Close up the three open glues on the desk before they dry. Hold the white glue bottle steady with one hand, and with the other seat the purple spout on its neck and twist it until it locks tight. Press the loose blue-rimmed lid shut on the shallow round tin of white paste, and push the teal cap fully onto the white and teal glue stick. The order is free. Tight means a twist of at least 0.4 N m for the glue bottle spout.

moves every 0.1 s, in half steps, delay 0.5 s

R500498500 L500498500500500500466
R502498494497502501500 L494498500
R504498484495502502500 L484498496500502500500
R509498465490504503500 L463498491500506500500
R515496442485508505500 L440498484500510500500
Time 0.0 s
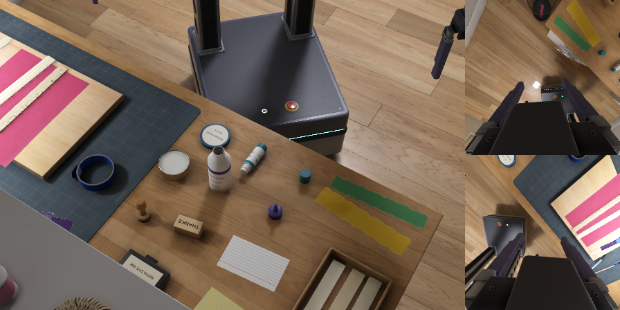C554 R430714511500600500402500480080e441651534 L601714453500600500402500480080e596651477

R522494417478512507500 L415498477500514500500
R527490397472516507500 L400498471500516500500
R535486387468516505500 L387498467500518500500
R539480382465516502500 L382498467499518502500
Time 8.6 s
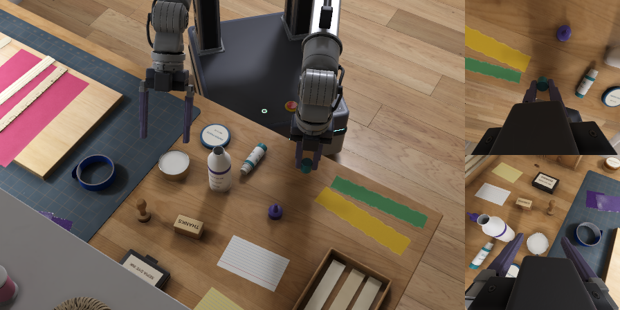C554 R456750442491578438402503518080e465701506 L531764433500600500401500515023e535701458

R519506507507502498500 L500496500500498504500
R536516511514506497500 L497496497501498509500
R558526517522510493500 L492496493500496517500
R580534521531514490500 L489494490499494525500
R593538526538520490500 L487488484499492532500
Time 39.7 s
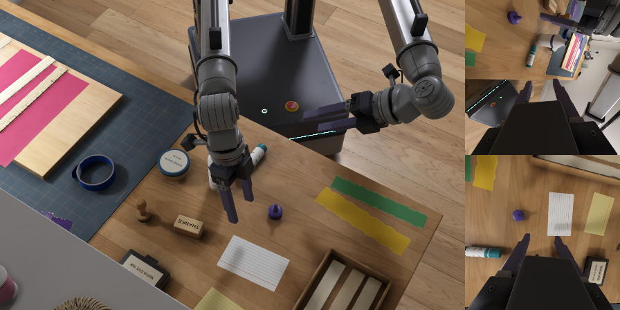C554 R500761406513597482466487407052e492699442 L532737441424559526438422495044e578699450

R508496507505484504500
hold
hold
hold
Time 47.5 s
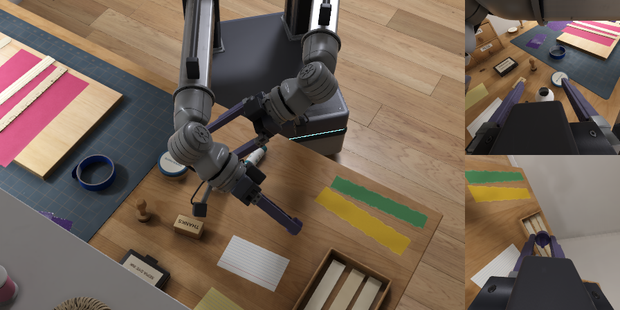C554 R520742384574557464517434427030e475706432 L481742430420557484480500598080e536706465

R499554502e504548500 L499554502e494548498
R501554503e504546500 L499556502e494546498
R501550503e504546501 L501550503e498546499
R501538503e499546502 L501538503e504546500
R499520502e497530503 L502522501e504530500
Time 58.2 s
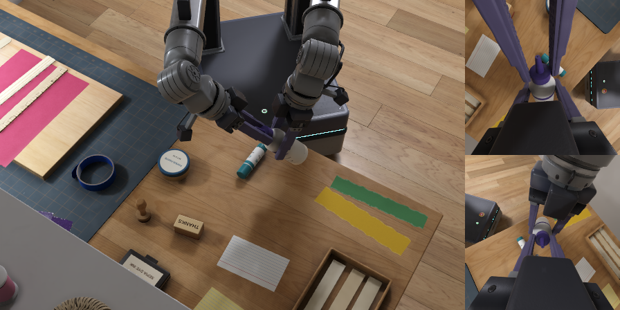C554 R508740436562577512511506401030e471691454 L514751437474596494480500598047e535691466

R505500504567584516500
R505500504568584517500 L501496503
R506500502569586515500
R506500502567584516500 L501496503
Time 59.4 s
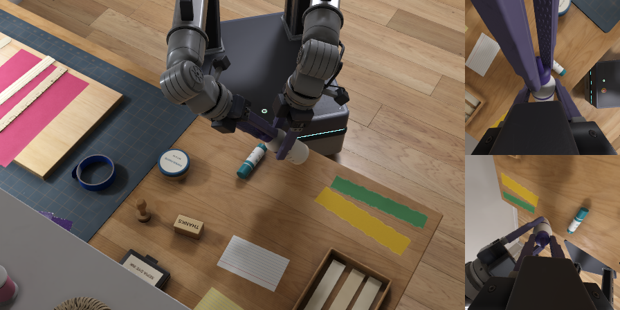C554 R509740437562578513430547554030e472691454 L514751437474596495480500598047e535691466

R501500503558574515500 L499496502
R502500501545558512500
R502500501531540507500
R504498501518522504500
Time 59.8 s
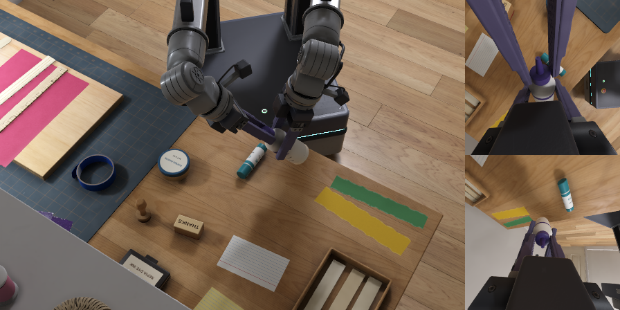C554 R509739436562577514475503597030e472691453 L514751437474596495480500598047e535691466

R503498503 L499496502497498501500
R504498501
hold
hold
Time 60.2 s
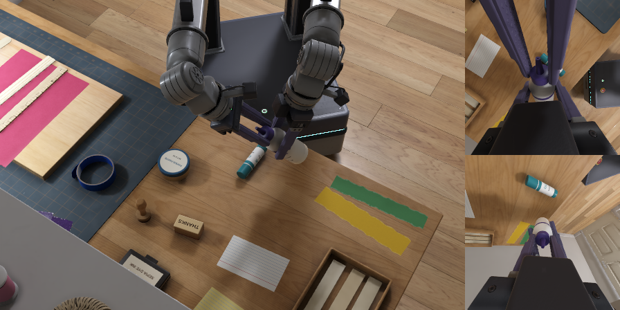C554 R509740436561578514519469593030e472691453 L514751437473596496480499598047e535691465

R504498501500500500500
R504496501498498499521 L501498503
R503496503498498499500
hold
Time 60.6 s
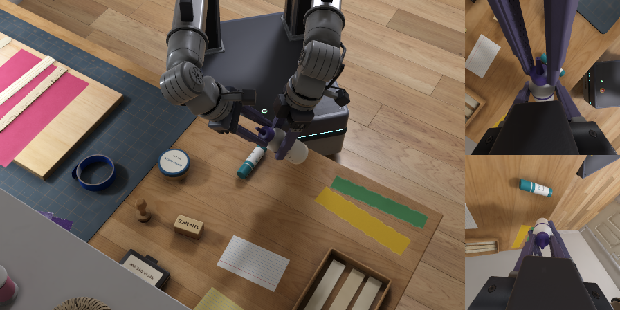C554 R509740436561578514524465591030e472691453 L514751437473596496481498598047e535691464

L503496503498500499500
hold
hold
R502496501501500498500 L504498501501500498500
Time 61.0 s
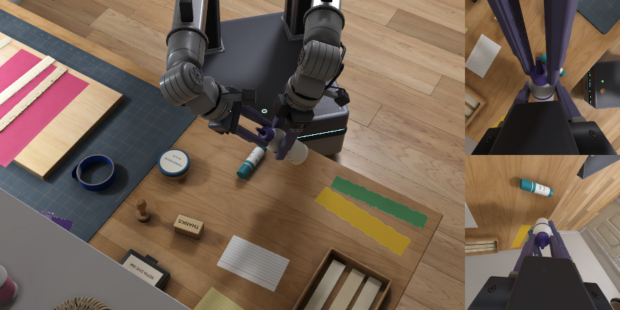C554 R509740436561578514522466591031e472691453 L514751437473596495480499598047e535691465

R499490502502500494500 L511500504502500494500
R496482500502500490500 L523502506502500488500
R487470500504502482500 L535504509502500484500
R481464499504502478500 L539504510502500482500
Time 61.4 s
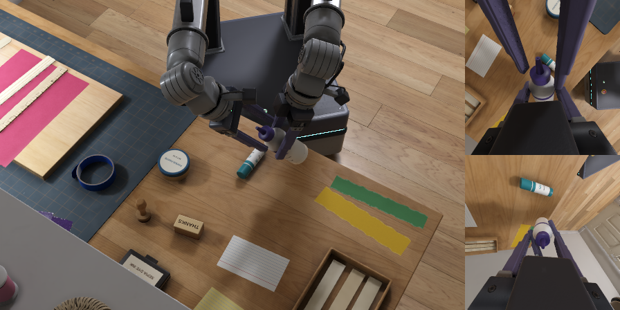C554 R509740436562578514522466591051e472691453 L514751438473596494480500598047e535691466

R474468501503502480500 L527502508503500486500
R471474504501502485500 L507498505501502496500
R455478507502506490500 L477492500498502510500
R438482511502510490500 L451486495495502524500
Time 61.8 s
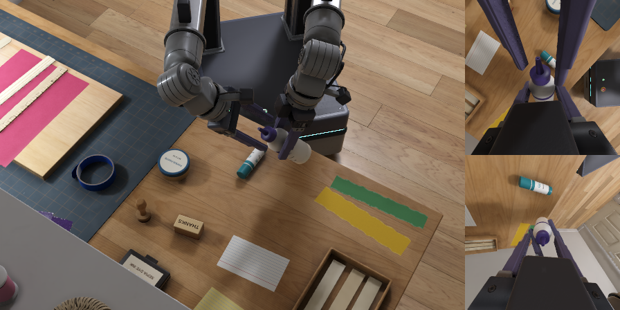C554 R508737436567573515520463591051e469691452 L518752438479598496480500598047e535691466

R420482515499514491500 L425476489493504536500
R408482517499516491500 L411464486492504544500
R398482518499518491500 L406452484490502550500
R396482515498518493500 L408442483490500550500
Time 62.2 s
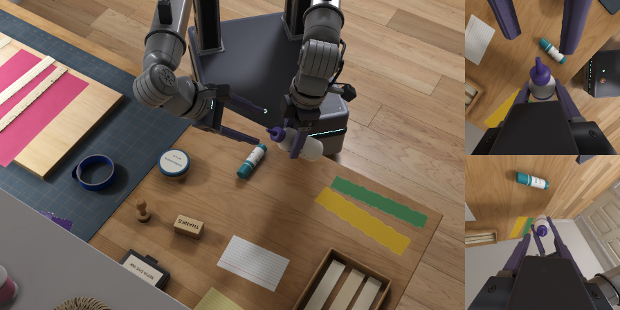C554 R503732436574565515518460590051e458691453 L521753439484599497480500598047e535691466

R394482514496520492500 L413432483489500552500
R395482512496518492500 L421428483490498550500
R404482511498516493500 L435428485490496543500
R419486511498514493500 L450434486492496538500
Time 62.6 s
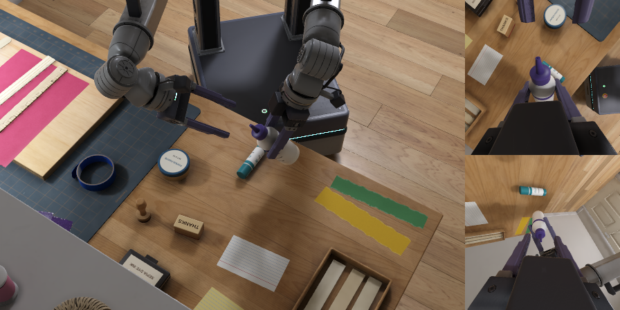C554 R486729439580560507524458588051e439691460 L505748436459591493483499598047e535691465

R443488509500510496500 L467450490495498526500
R466492506499506497500 L483466494496498516500
R486496503 L492482497
L500492500499500504500
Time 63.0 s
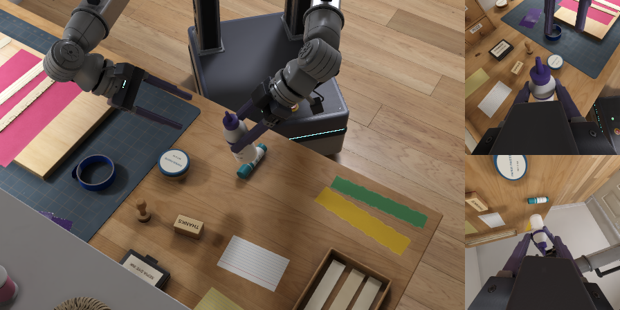C554 R461726442583555494534458584051e419691469 L486734432428568487482500598047e535691466

R502498501 L501496503
hold
hold
R501498503
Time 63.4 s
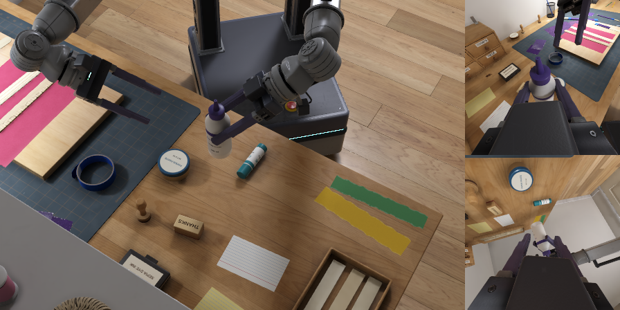C554 R453724443584553489537458583051e411691473 L481727430420558484480500598047e535691465

hold
hold
R501500503 L502500501
R501510503e499514502 L502510501e502514501
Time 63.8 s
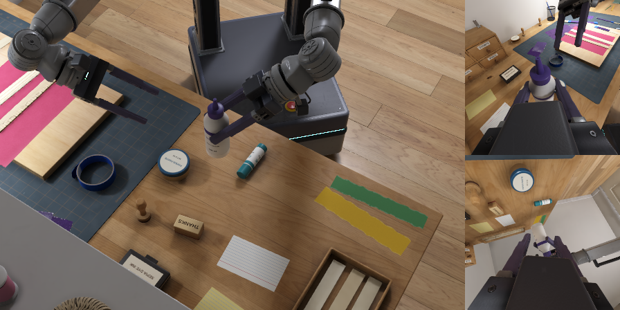C554 R453724443584553489537458583051e411691472 L481727430420557484480500598047e535691465

R501524503e499528502 L501524503e502528501
R502538501e502538501 L501538503e500538500
R502552501e504546501 L501550503e498546499
R502558501e506548500 L502556501e496548499
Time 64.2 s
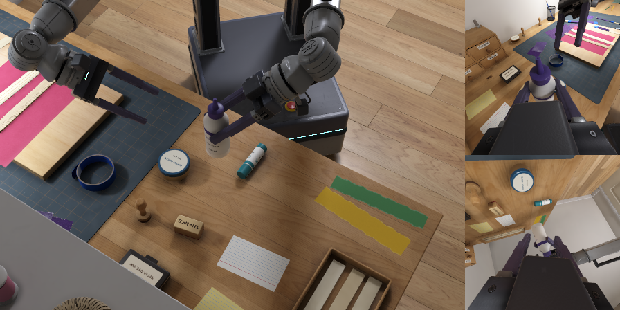C554 R452725443584553489537458583051e411691472 L481727430420557484480500598047e535691465

R501554503e504546501 L501554503e496546499
R501552503e502546501 L501552503e498546499
R501546503e501546503 L503546503e500546500
R502550501e502546501 L504548501e500546500
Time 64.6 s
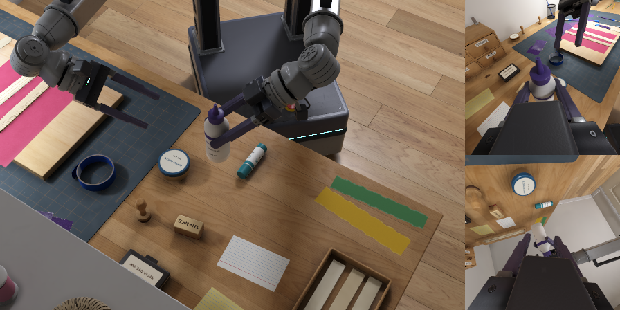C554 R452732443584553489538458583051e411698472 L481735430420558484480500598047e535698465

R502548501e502546501 L502548501e500546500
R502548501e502546501 L501548503e498546499
R501548503e501546503 L501548503e500546500
R501542503e499546502 L501540503e502546501
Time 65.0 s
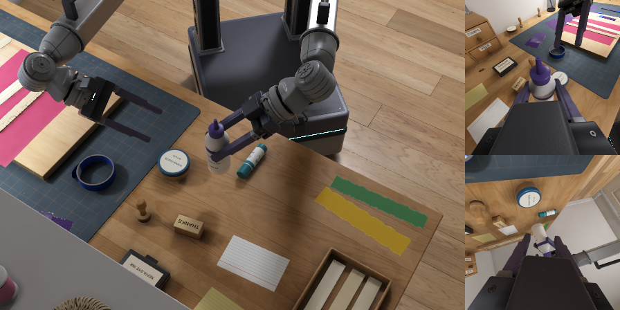C554 R452742443583555489538458582051e411708472 L481744430421559484480500598047e535708465

R501528503e497538503 L502528501e504538500
hold
hold
hold
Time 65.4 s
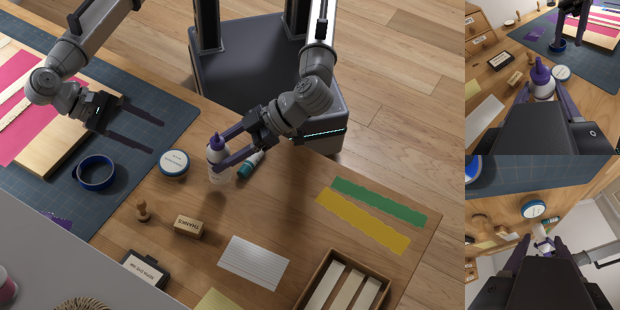C554 R452752443583554489538458583051e411718472 L481754431421559484480500598047e535718465

hold
hold
L501498503500500500533
hold
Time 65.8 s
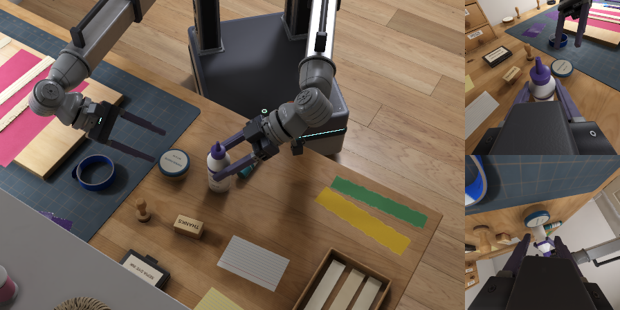C554 R452757443584553489537458583051e411723472 L481759430419557484480500598047e536723465

hold
hold
hold
hold
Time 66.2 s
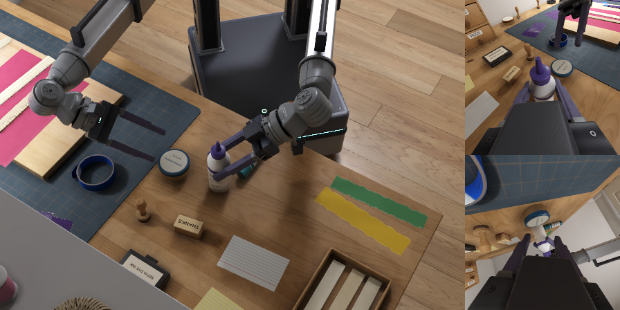C554 R452757443584553489537458583051e411723472 L481759430420557484480500598047e535723465

hold
hold
L506496500
L513492499501498503500
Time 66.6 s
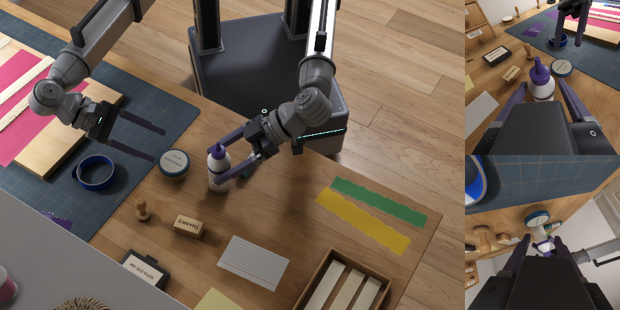C554 R452757443584553489537458583051e411723472 L481759431420557484480500598079e535723465

L529488498500494506500
L546482496499490508500
L565476492498486512500
L581470487499482515500
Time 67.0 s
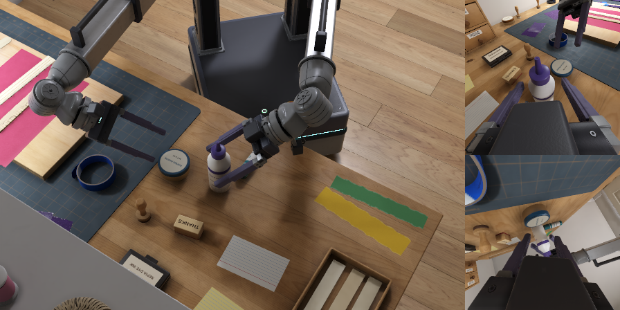C554 R452757443584553489537458583051e411723472 L481759431420557484480500598080e536723465

L588468488498482516500
L579470489499484515500
L560476492498488510500
L541484494500492506500
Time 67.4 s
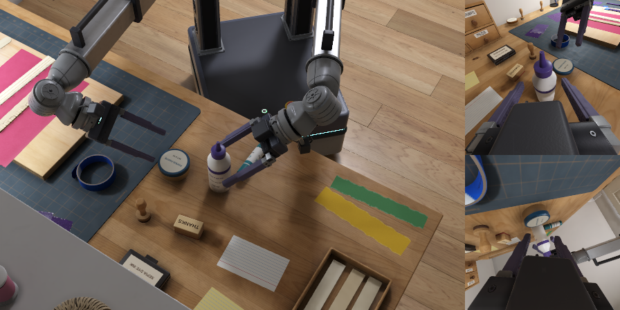C554 R452757443584553489537458583051e411723472 L488757430418554480476499597080e544723468

L522490498499496504500
hold
hold
hold
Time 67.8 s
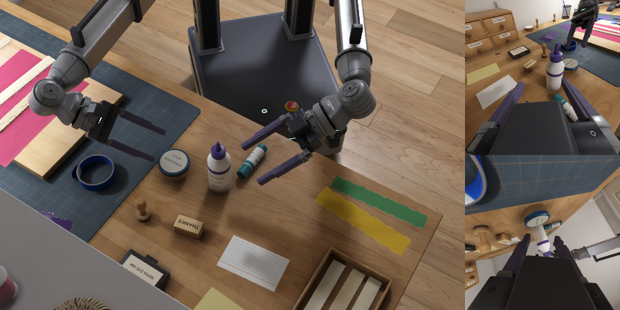C554 R452757443584553489537458583051e411723472 L505751427416545469464497593080e559723471

hold
hold
hold
hold
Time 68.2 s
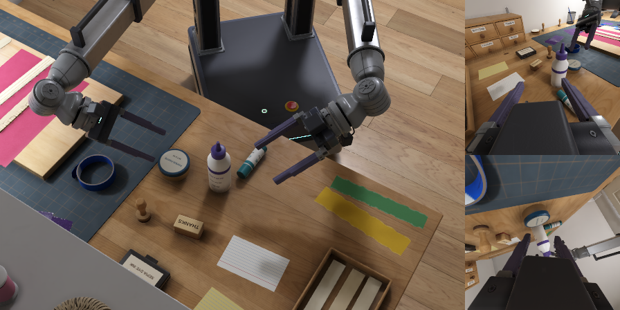C554 R452757443584553489537458583051e411723472 L508750426416543467462497592080e561723472

hold
hold
hold
hold
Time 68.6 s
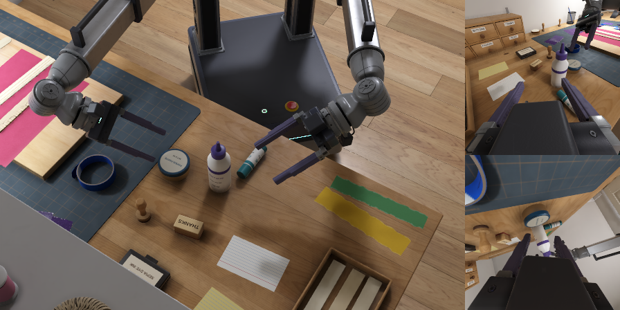C554 R453757443584553489537458583051e411723472 L508750426416543467462497592080e561723472

hold
hold
hold
hold
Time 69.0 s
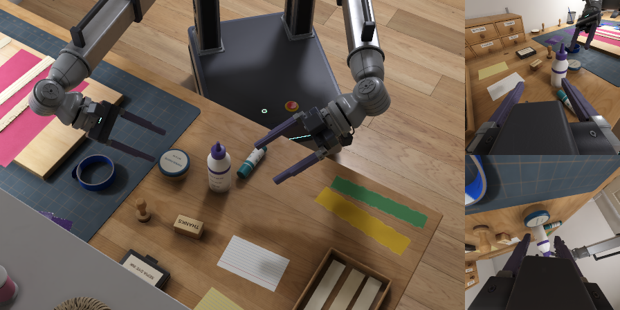C554 R453757443584553489537458583051e411723472 L508750426416543467462497592080e561723472

hold
hold
hold
hold
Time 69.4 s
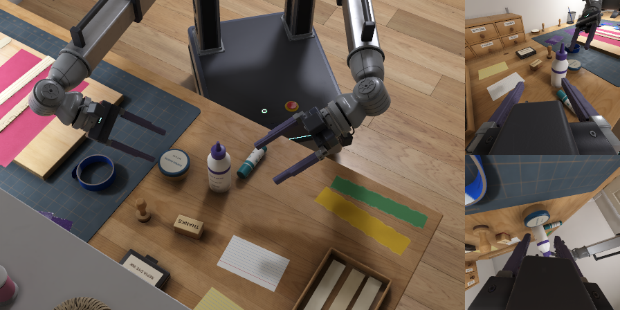C554 R452757443584553489537458583051e411723472 L508750426416543467462497592080e561723472

done
